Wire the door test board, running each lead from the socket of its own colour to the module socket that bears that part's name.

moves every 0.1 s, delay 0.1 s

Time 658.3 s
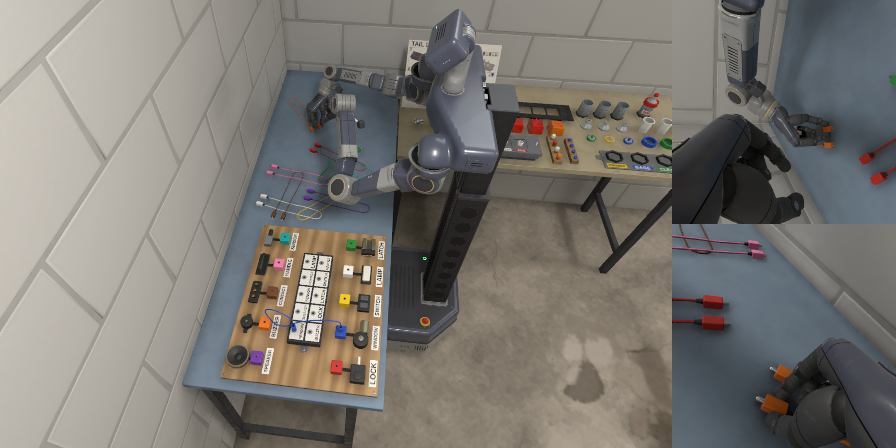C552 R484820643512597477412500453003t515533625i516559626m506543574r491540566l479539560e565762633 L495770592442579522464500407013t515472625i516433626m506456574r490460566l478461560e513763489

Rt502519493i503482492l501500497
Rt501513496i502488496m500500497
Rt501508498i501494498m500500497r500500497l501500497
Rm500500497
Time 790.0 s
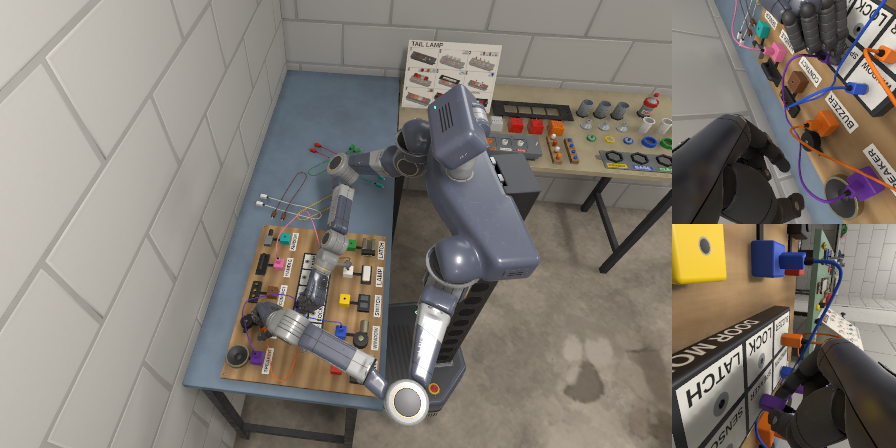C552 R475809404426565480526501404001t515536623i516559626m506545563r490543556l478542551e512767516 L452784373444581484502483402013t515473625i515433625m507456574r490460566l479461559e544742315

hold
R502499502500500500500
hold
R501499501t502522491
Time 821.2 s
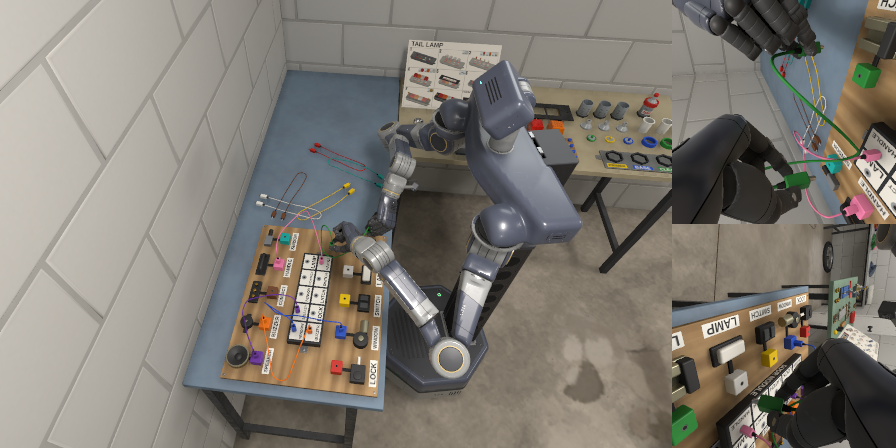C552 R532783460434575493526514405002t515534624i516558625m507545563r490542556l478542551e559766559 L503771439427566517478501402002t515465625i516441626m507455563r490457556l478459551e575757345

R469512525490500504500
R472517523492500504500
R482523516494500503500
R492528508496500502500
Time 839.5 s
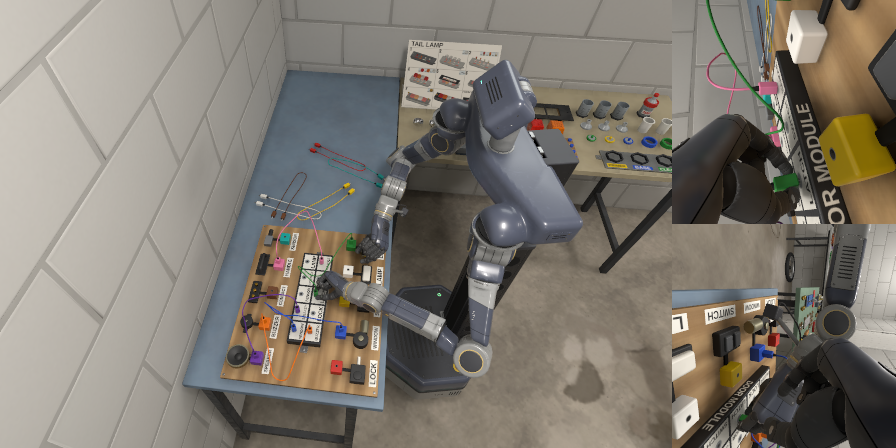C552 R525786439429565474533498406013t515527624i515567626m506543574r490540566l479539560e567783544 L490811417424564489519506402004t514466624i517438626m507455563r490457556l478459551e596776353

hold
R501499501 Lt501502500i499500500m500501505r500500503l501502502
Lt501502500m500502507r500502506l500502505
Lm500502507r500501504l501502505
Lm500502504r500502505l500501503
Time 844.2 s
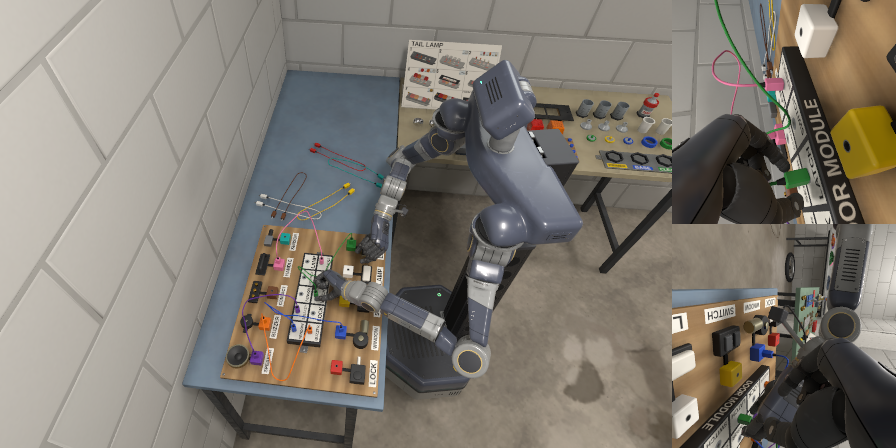C552 R525786439429565474533498406013t515527624i515567626m506543574r490540566l479539560e567783544 L489808417424564489519506402013t515473624i515433625m506456574r490460566l478461559e594775353

R499497507499502497500 L506497501
R497494515499504492500e503497506 L513494502
R494491527498506485500e502493512 L523489502
R491487536497509480500 L533484502
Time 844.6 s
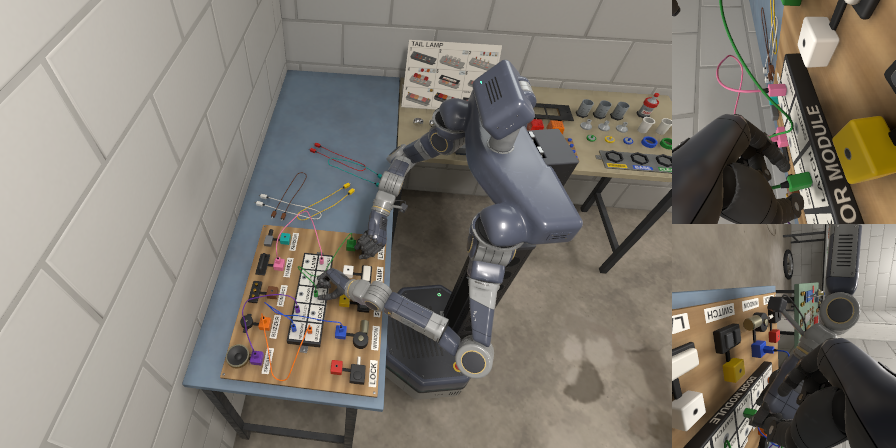C552 R524785443434571476529494404013t515527624i515567626m506543574r490540566l479539560e567782545 L493806418424564489519506402013t515473624i515433626m506456574r490460566l478461559e597775353

R490485542497511477500 L540479500
R489487545498511476500 L544473498
R487492547497510475500 L544468498
R485498549496510475500 L540464501499501499500e526487494
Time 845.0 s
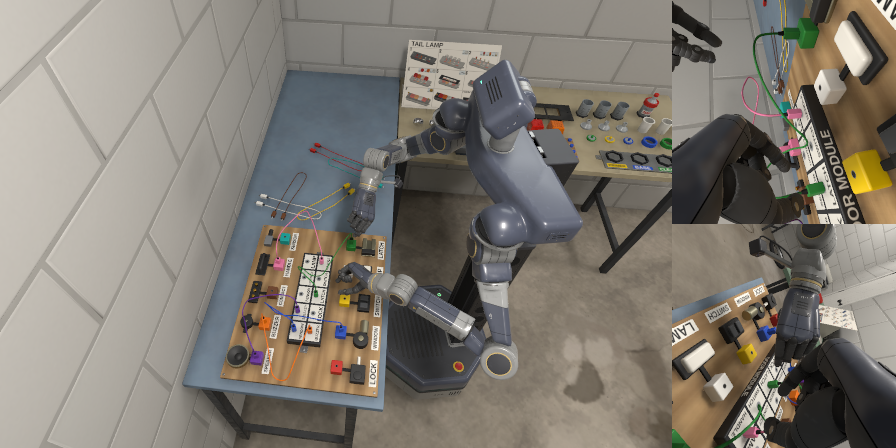C552 R520780463459589481509483402013t515527624i515567626m506543574r490540566l479539560e568777553 L511796417424564489519506402013t515473624i515433626m506456574r490460566l478461559e612774351

R483505552495509476500 L529465513499506498500e502492493
R482511553495508476500 L518469526499510496500
R482513553495508476500 L509476539498514495500
R483514551496508476500 L505483549497518494500
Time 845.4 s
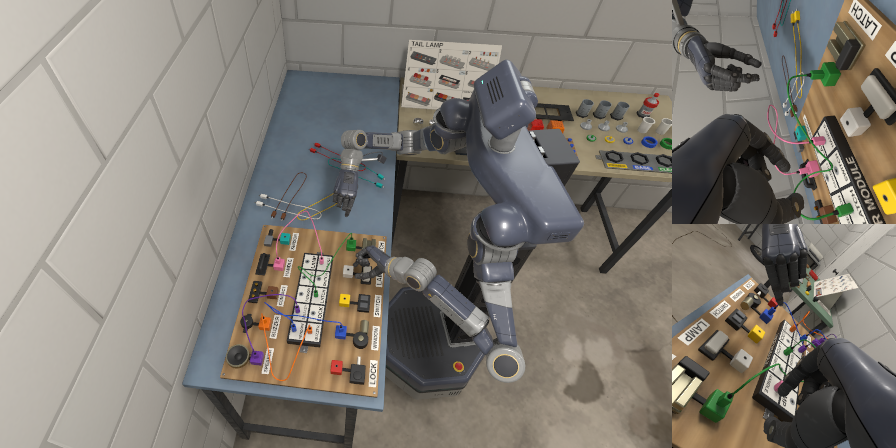C552 R513783486492597477488476404013t515527624i515567626m506543574r490540566l479539560e574774560 L522782425425566496509504400013t515473624i515433626m506456574r490460566l478461559e613771349

R484514549497509476500e495487510 L507487555497520493500
R485514548498509476500e490484511 L510489557498521493500
R486514547500509475500e485483509 L510493556498521494500
R487514544501510475500e481482507 L508496553498519495500
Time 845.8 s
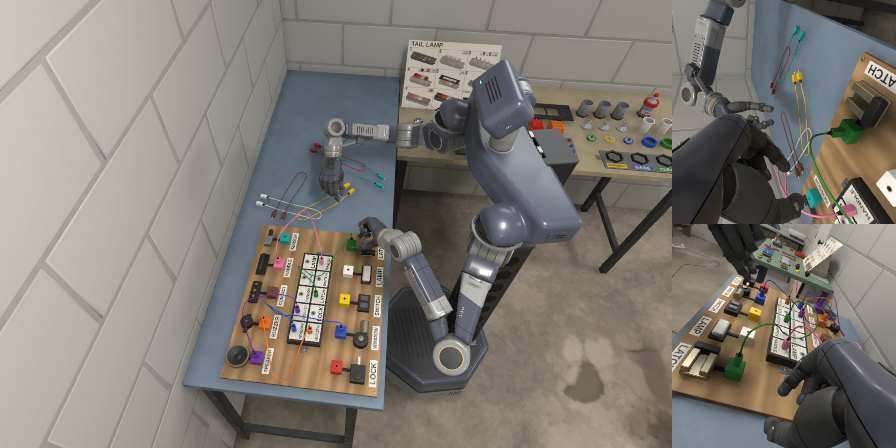C552 R507789507525592471467480408013t515527624i515567626m506543574r490540566l479539560e573770564 L525777450435574515478500402013t515473624i515433626m506456574r490460566l478461559e580769352

R487514541501510476500e479482504 L505497542498515496500
R488514539500509477500e477483501 L503498528499510497500
R492510530500507483500e480486500 L502499513500505498500
R495506518501504489500 L502500503501502500500
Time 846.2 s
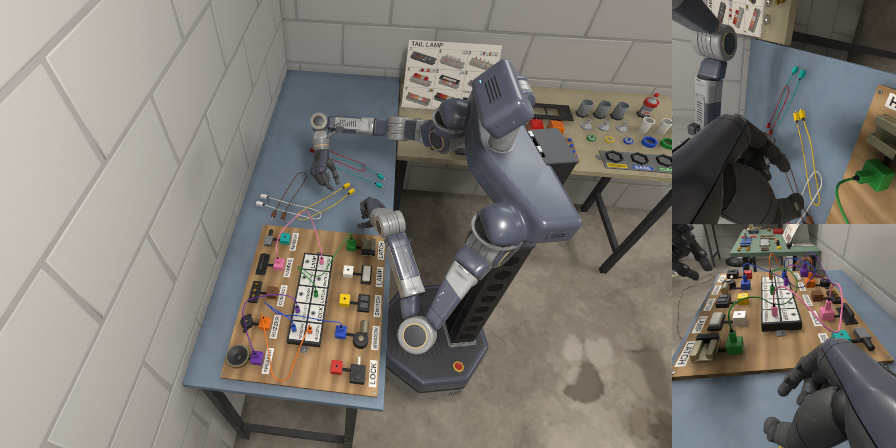C552 R502795525552578465449495414013t515527624i515567626m506543574r490540566l479539560e564762566 L526776467443579524460499408013t515473624i515433626m506456574r490460566l478461559e558763362

R499503508501502494500
hold
hold
hold
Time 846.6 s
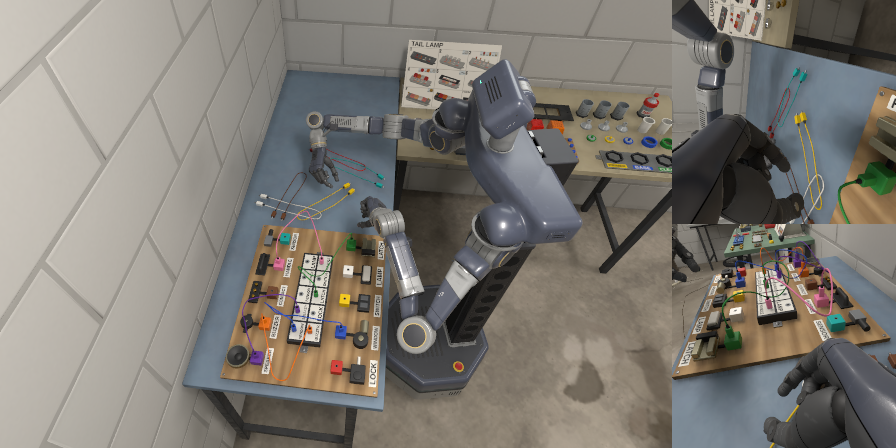C552 R502796529557574464447499415013t515527624i515567626m506543574r490540566l479539560e560759565 L527776467443578525459500409013t515473624i515433626m506456574r490460566l478461559e558763362

hold
L501499499
hold
R501499498
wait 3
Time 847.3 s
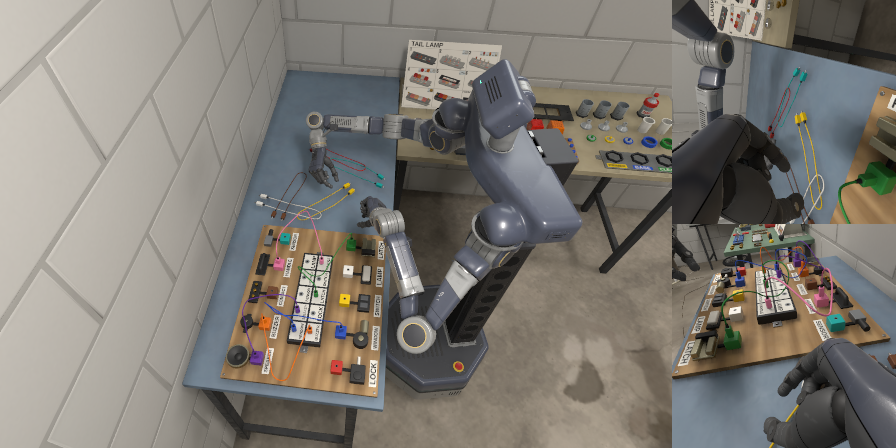C552 R501796529556574464447499415013t515527624i515567626m506543574r490540566l479539560e560759565 L527776467443578525459500409013t515473624i515433626m506456574r490460566l478461559e558763362

B498497497
B492488486
B482476471
B474465459
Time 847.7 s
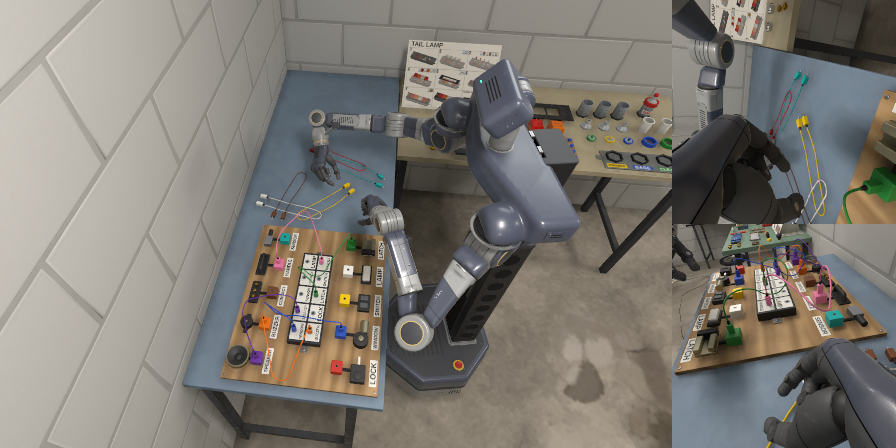C552 R505796534556574463445500417013t515527624i515567626m506543574r490540566l479539560e563759568 L528776472444578528456501410013t515473624i515433626m506456574r490460566l478461559e558763365

B470460453
B470460453
B474465459
R498499494501500500500 B482475471
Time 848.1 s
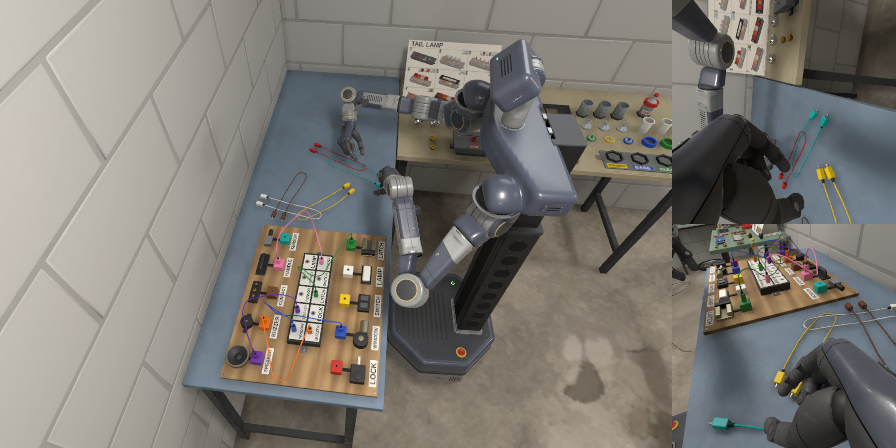C552 R530796570549574454433499426013t515527624i515567626m506543574r490540566l479539560e591760592 L545776506448578534444499417013t515473624i515433626m506456574r490460566l478461559e557763392

B492489486
hold
hold
hold
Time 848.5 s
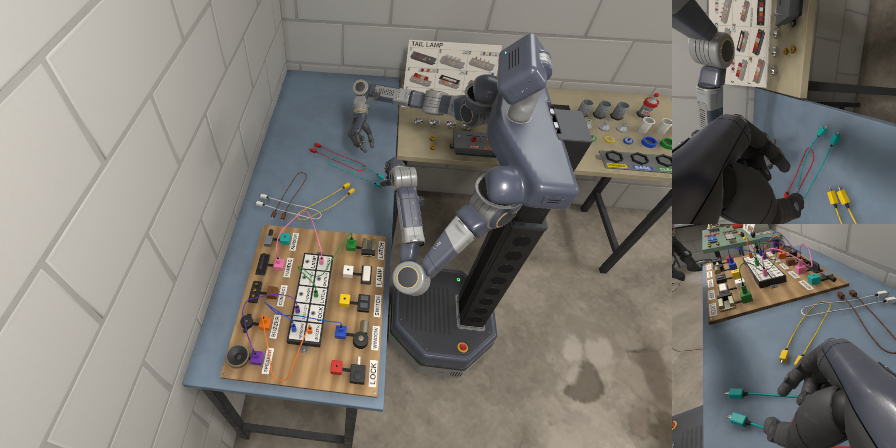C552 R536796577548575453430500428013t515527624i515567626m506543574r490540566l479539560e602760601 L548776511450578537441500419013t515473624i515433626m506456574r490460566l478461559e558763402

hold
R505499504
hold
hold
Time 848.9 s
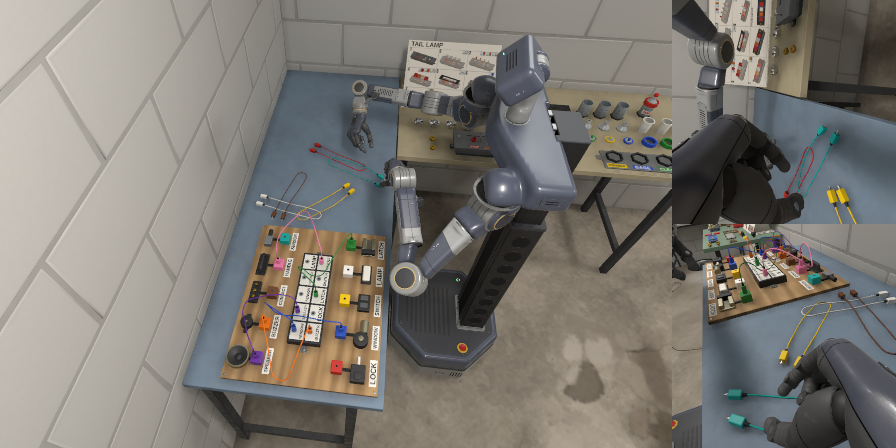C552 R536796577548574453430499428013t515527624i515567626m506543574r490540566l479539560e602760601 L548776512450578536441500419013t515473624i515433626m506456574r490460566l478461559e557763402

hold
hold
R504504496
R508509493500501500500
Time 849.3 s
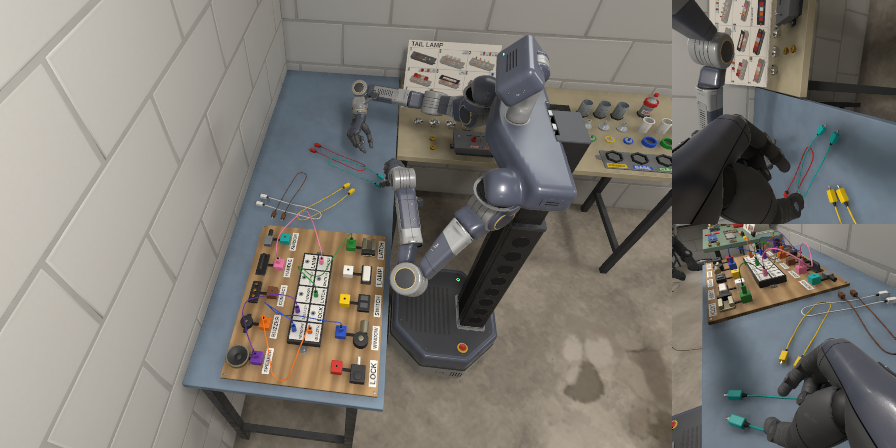C552 R536796577548575453430500428013t515527624i515567626m506543574r490540566l479539560e602760601 L548776512450578537441500419013t515473624i515433626m506456574r490460566l478461559e557763403

R512517487
R516523482500501500500
R517527479500502500500
R517527480
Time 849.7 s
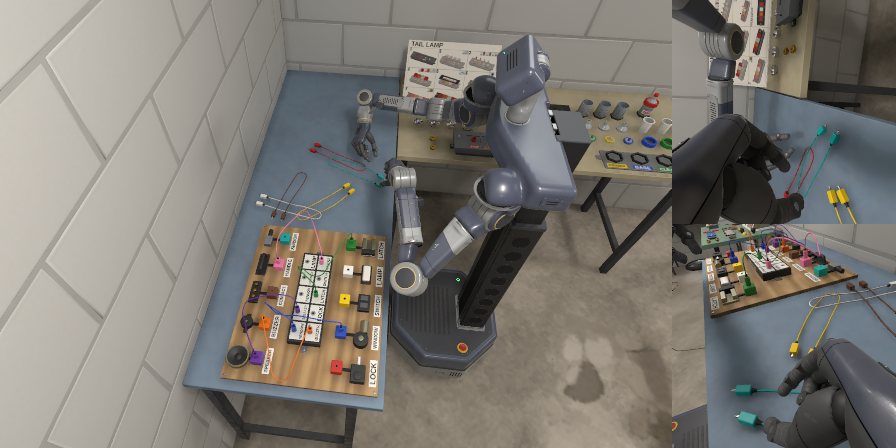C552 R542805571547574452429500429013t515527624i515567626m506543574r490540566l479539560e607766598 L548776512450578537441500419013t515473624i515433626m506456574r490460566l478461559e557763403

R515525483501501500500e515514491
R511522487e512510493
R508518491500501500500e507508494
R506515494
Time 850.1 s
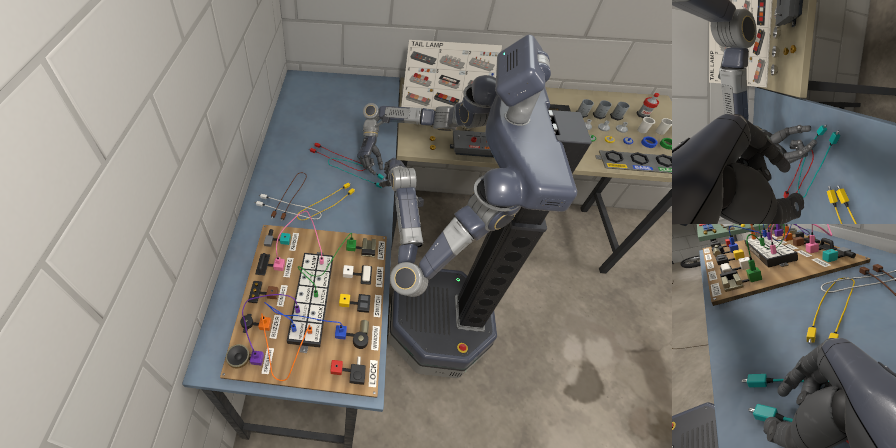C552 R547816564546574452428500431013t515527624i515567626m506543574r490540566l479539560e615773594 L548776512450578537441500419013t515473624i515433626m506456574r490460566l478461559e557763403

R504511496
R503507497
R502502498
hold
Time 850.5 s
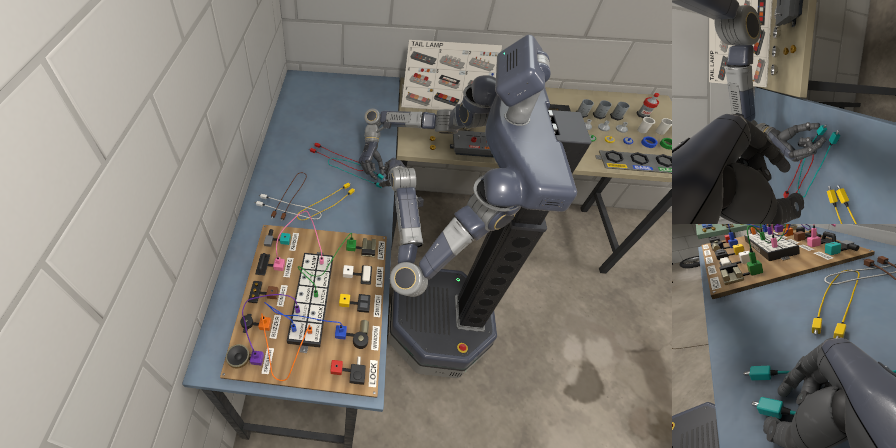C552 R548821563546574451428500431013t515527624i515567626m506543574r490540566l479539560e616775592 L548776512450578537441500419013t515473624i515433626m506456574r490460566l478461559e557763403

hold
Rt499500500i500499500
Rt499504500i500495500
Rt499505500
Ri500494500
Rt500505500i501494500
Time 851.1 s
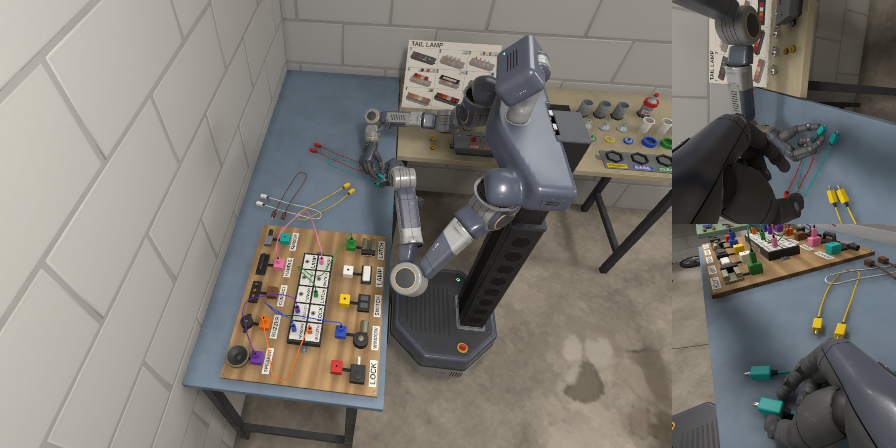C552 R549821563546574452428500431008t516530625i515563626m506543574r490540566l479539560e616775592 L548776512450578537441500419013t515473624i515433626m506456574r490460566l478461559e557763403

R501500499t500505500i501494500
Rt499505500i501494500
Rt499504499i500496499
R501500499t500511496i502489496m500500498r500500498l500500498
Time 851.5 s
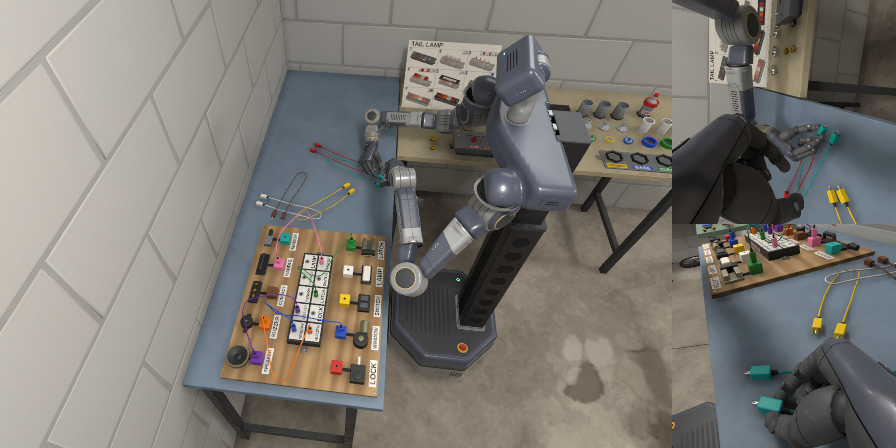C552 R549821563546574452428500431003t516533625i516559627m506543574r490540566l479539560e616775592 L548776512450578537441500419013t515473624i515433626m506456574r490460566l478461559e557763403

Rt501518493i503483492m500500497r500500497l500500497
Rt501517494i503484494l501500497
Rt499510497i501491497m500500497r500500497l501501497
Rt499508498i501492498m500500497r500500497
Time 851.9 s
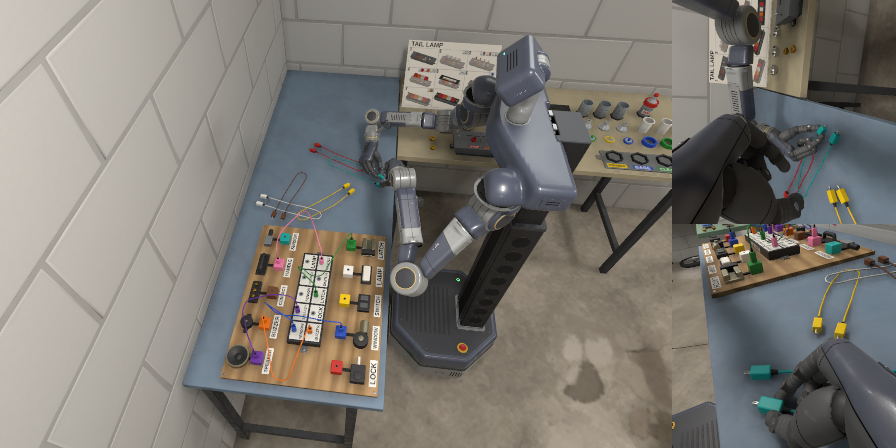C552 R549821563546574452428500431002t516534624i516557625m506544571r490540563l479539557e616775592 L548776512450578537441500419013t515473624i515433626m506456574r490460566l478461559e557763403

Ri501492497m500500497l500500498
Rm500500497r500500497l500500498
Rm500500497l500500498
R501499499 L502499501t500504500i500497500
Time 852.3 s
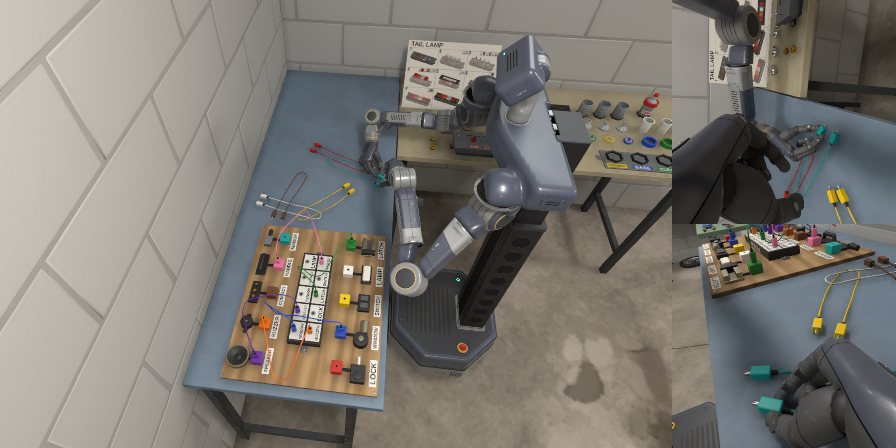C552 R549821563546574452428500431002t516533625i516558625m506544568r491540560l479540554e616775592 L548776512450578537441500419013t515473624i515433626m506456574r490460566l478461559e557763403

R501494499m500500497r500501497l500501498 L505496508500499500500
R501486499 L509491517i500497500
R501473499499502501500 L515486530500498500500
R500461498497505501500t501509497m500501498r499501499l500501499 L520481540500496500500
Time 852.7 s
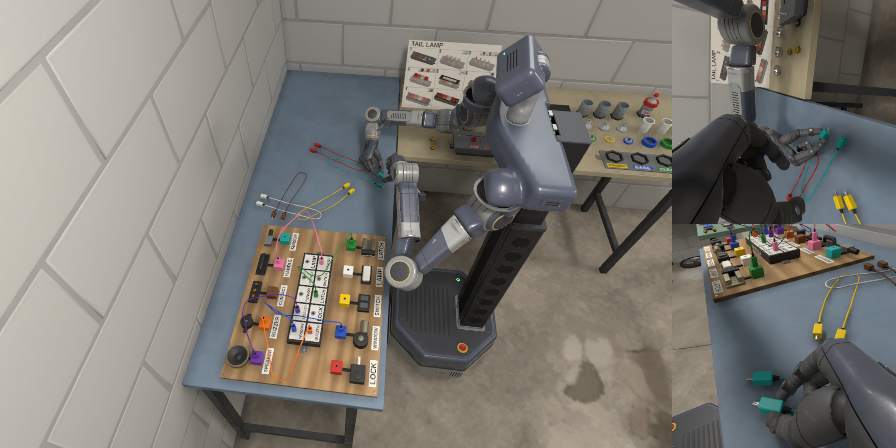C552 R549816562546574451427500431002t515533625i516558625m507544565r491541557l479541552e617775592 L551773517449578536442500419018t515477624i515430626m506456574r490460566l478461559e554762407

R500451496495509502500e514497503 L522479543500496500500
R500445493493513503500e518499501 L520481540501497500500
R500441491492515504500i501491497r500502499e519503497 L516486529501497500500
R500440490491517504500t502511497i502489497e518505494 L511491517
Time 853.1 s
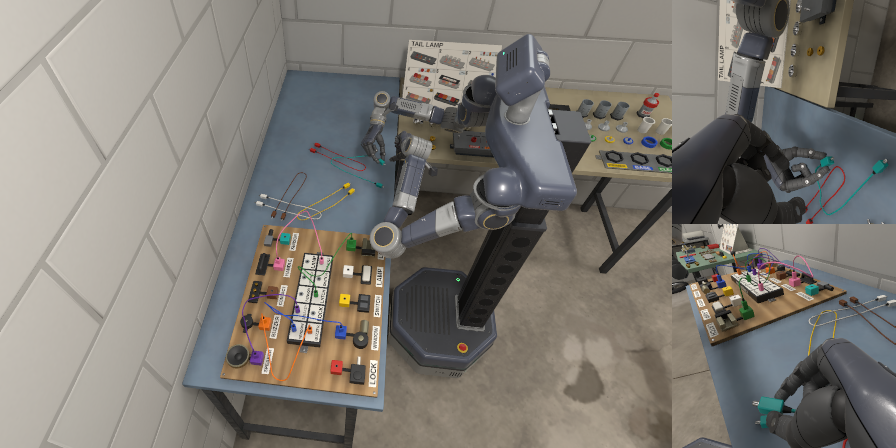C552 R548794560534572439418492444003t515534624i516558625m507545563r490542557l478541551e623774593 L559765536448579533446500416019t515477624i515430626m506456574r490460566l478461559e544756431

R500439489490518504500t502513496i502487496e516505494 L505495506
R499439489490517504500t502515495i503485494e513504495 L501498500
R499439489490517504500t502516494i503484493e510502497
R499440489490516504500t502518494i503482493e507499499
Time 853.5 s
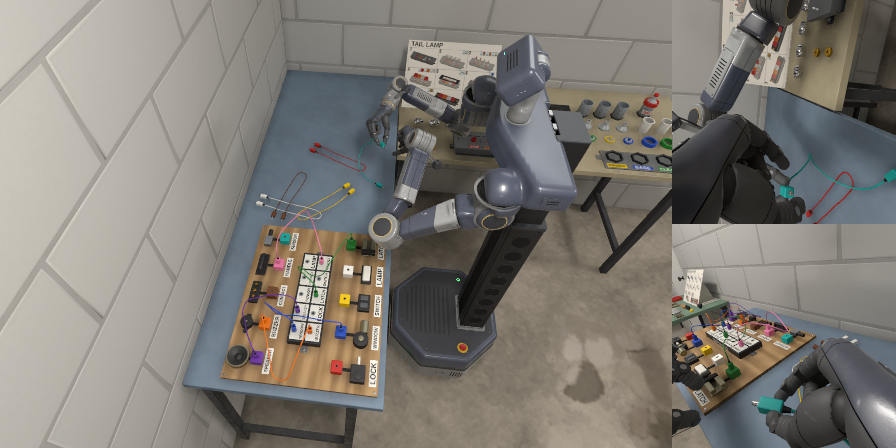C552 R546767556511564424407480470002t516534624i516557625m507545563r490543556l478541551e631776591 L561764539448579532447500415019t515477624i515430626m506456574r490460566l478461559e543753438

R500440488491515504500e503496503
R500440487492514504500e500491509
R499440487492512504500e497486514
R499440486492512504500e494480518
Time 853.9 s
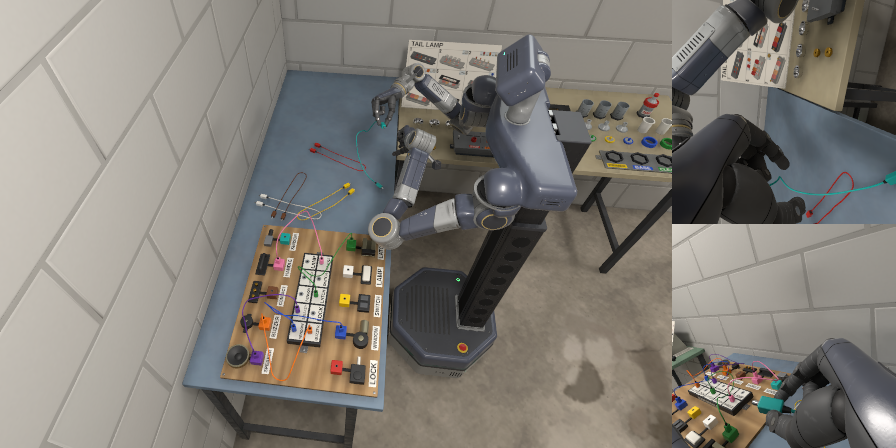C552 R545743551492555417404473491002t516534624i516557626m507545563r490543556l478541551e633774593 L561764539448579533447500415019t515477624i515430626m506456574r490460566l478461559e543753438

R499440486492512503500e493475521
R498440486492512504500e492469524
R498439486492512504500e493462526
R499440485492511504500e492454525
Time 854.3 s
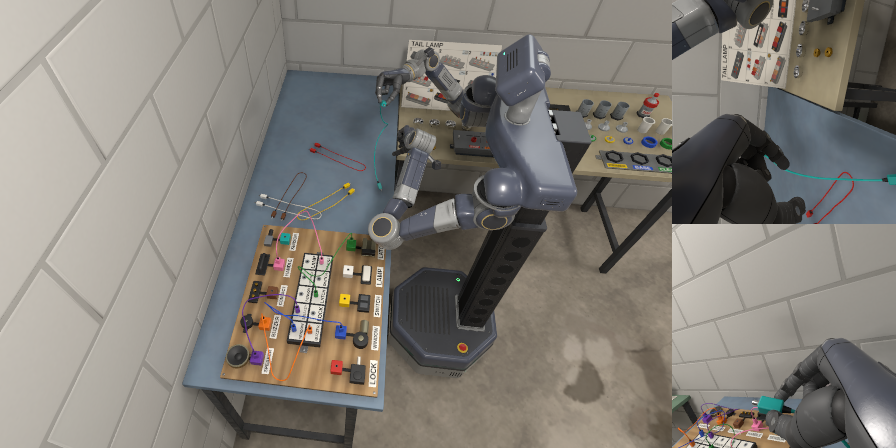C552 R543713545472543414407467515002t516534624i516557626m507545563r490543556l478541551e631762602 L561764539448579533447500415019t515477624i515430626m506456574r490460566l478461559e543753437

R499442486492511504500e493449522
R499446487493511504500e495448518
R500459489494508503500e496459511
R500473492496505502500e498472506
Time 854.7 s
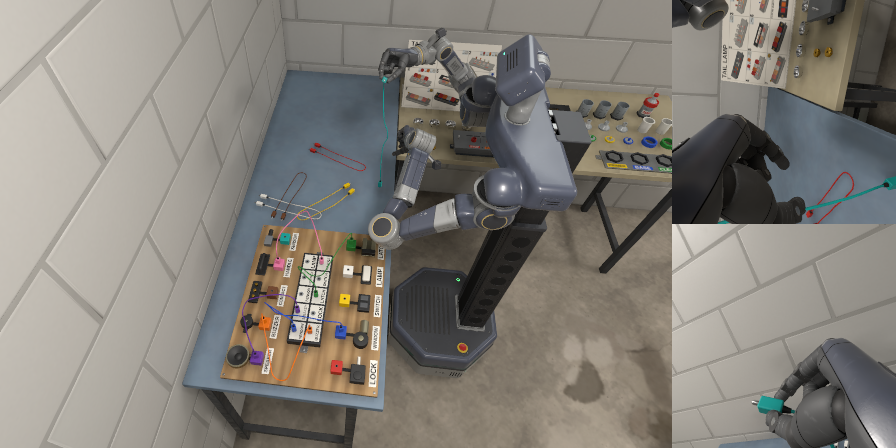C552 R542689539456532416412465533002t516534624i516557626m507545563r490543556l478541551e628740612 L561764539448579533447500415019t515477624i515430626m506456574r490460566l478461559e543753437

R500486496
hold
Rt502515495i503485494
Rt501509497i502490496m500500499
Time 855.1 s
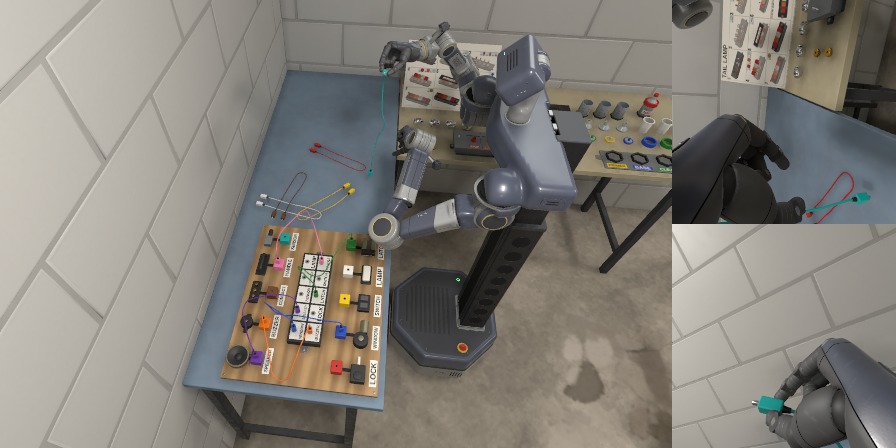C552 R542684538453530417414465536002t516534624i516557626m507545563r490543556l478541551e627732614 L561764539448579533447500415019t515477624i515430626m506456574r490460566l478461559e543753437

Rt500508498i501492497
hold
Rt501508498 L501500498
Rm500500501 L501500498
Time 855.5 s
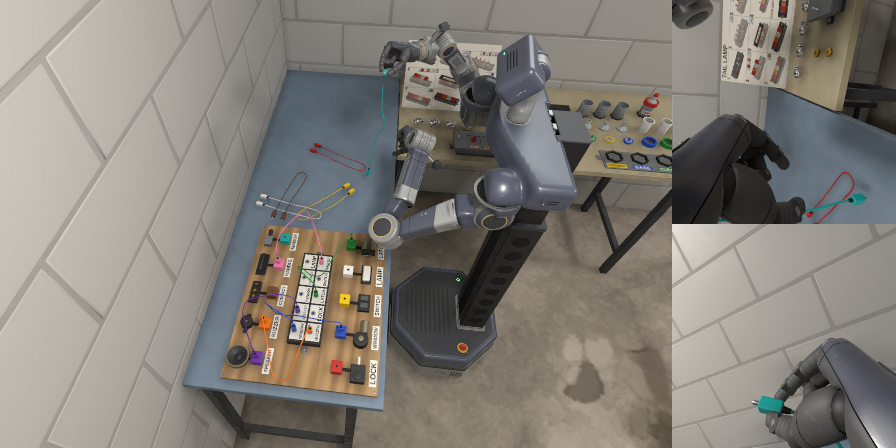C552 R542684538453530417414465536003t516533624i516558625m507545562r490543556l478541551e627732614 L561764539448579533447500415019t515477624i515430626m506456574r490460566l478461559e543753437

hold
hold
hold
hold
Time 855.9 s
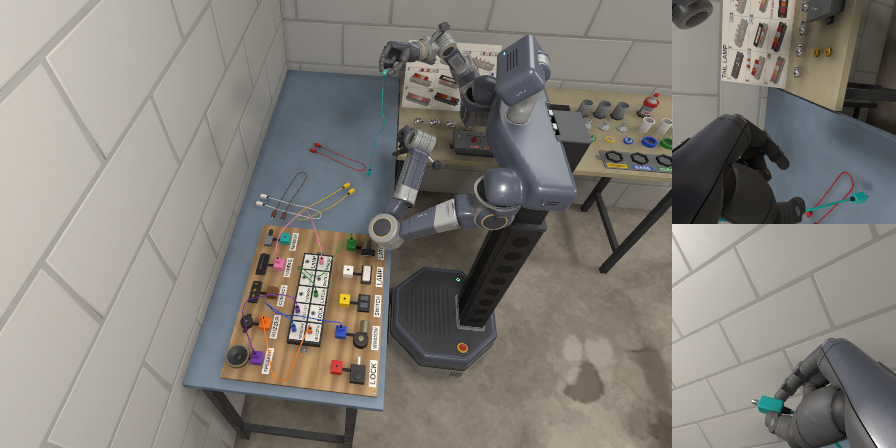C552 R542684538453530417414465536003t516533624i516558625m507545563r490543556l478541551e627732614 L561764539448579533447500415019t515477624i515430626m506456574r490460566l478461559e543754437

hold
hold
hold
hold
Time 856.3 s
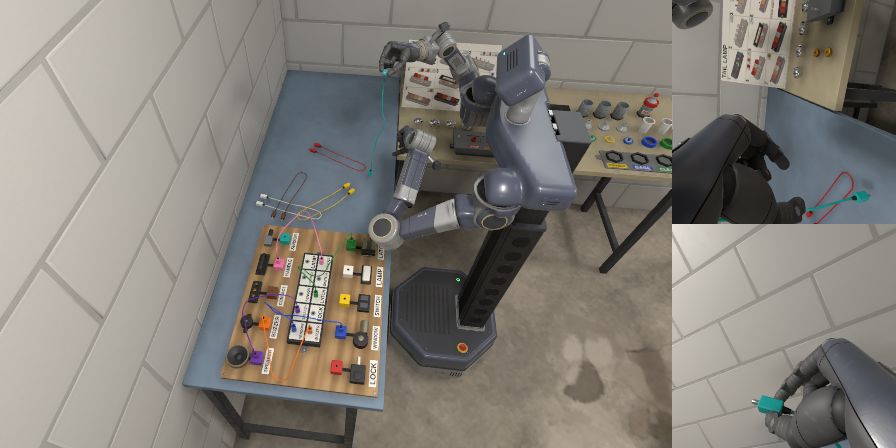C552 R542684538453530417414465536003t516533624i516558625m507545563r490543556l478541551e627732614 L561764539448579533447500415019t515477624i515430626m506456574r490460566l478461559e543754437

hold
hold
hold
hold
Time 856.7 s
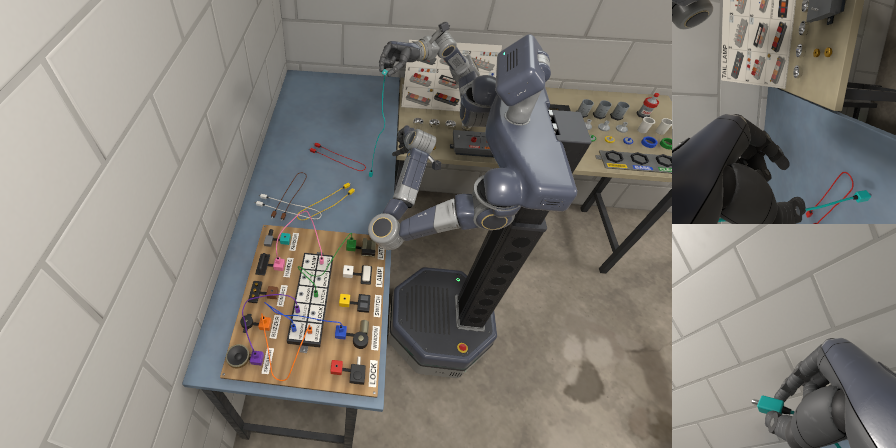C552 R542684538453530417414465536003t516533624i516558625m507545563r490543556l478541551e627732614 L561764539448579533447500415019t515477624i515430626m506456574r490460566l478461559e543754437

hold
hold
hold
hold
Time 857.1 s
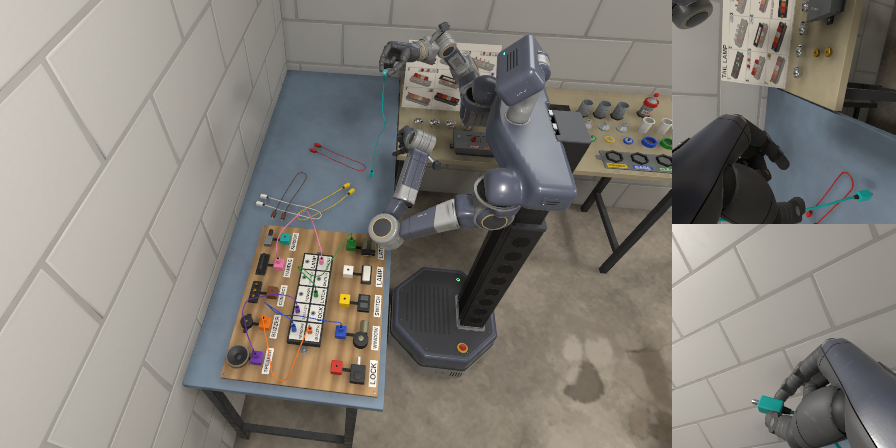C552 R542684538453530417414465536003t516533624i516558625m507545563r490543556l478541551e627732614 L561764539448579533447500415019t515477624i515430626m506456574r490460566l478461559e543754437

hold
hold
hold
hold
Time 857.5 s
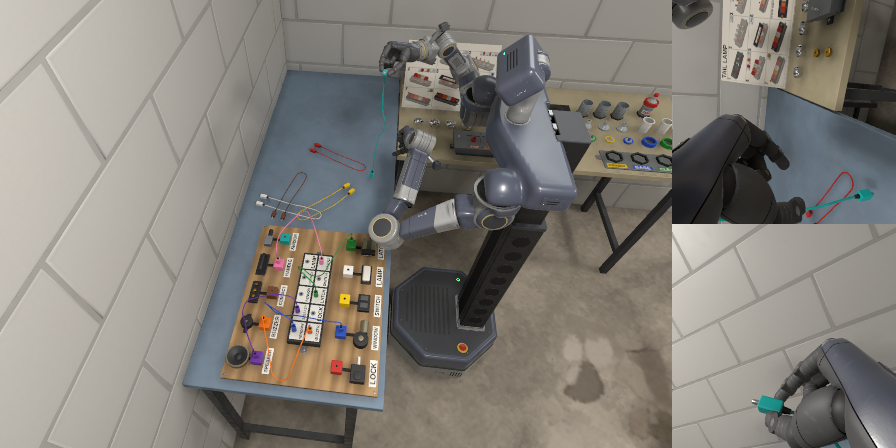C552 R542684538453530417414465536003t516533624i516558625m507545563r490543556l478541551e627732614 L561764539448579533447500415019t515477624i515430626m506456574r490460566l478461559e543754437

hold
hold
hold
hold
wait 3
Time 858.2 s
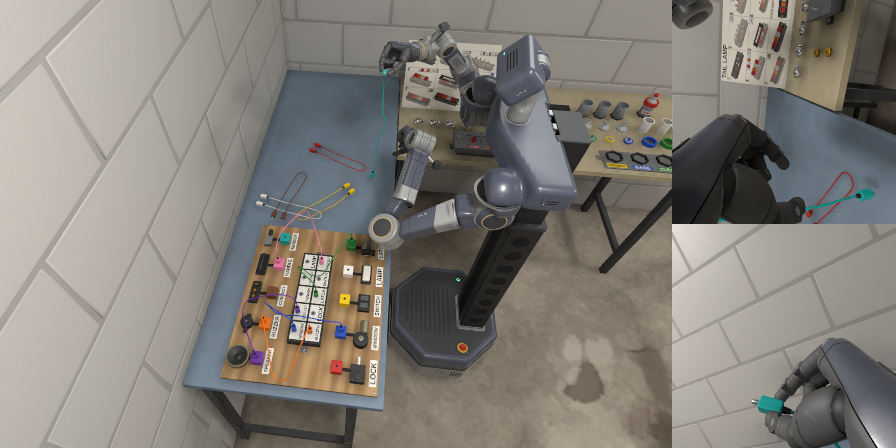C552 R542684538453530417414465536003t516533624i516558625m507545563r490543556l478541551e627732614 L561764539448579533447500415019t515477624i515430626m506456574r490460566l478461559e543754437

hold
hold
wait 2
L499508500500499501500
L497518501501498503500
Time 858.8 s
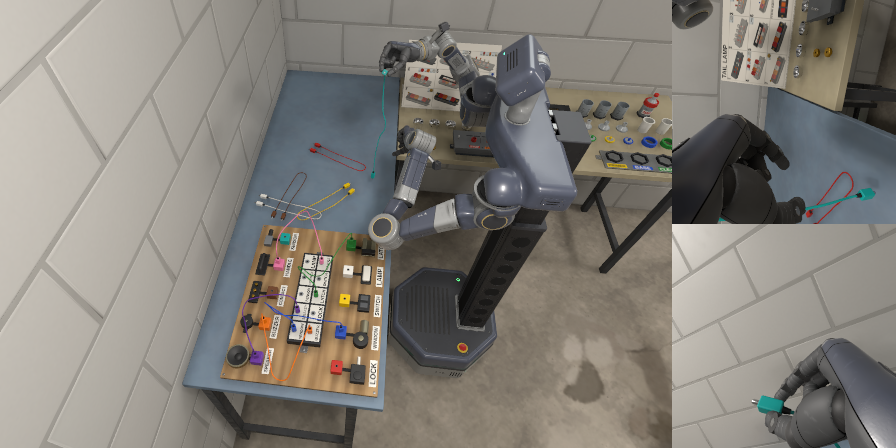C552 R542684538453530417414465536003t516533624i516558625m507545563r490543556l478541551e627732614 L561764539447578533447500415019t515477624i515430626m506456574r490460566l478461559e543754437

L494531504502497504500
L491542506503497505500
L489550507503496505500e519529488
L489552507503496506500e521528490
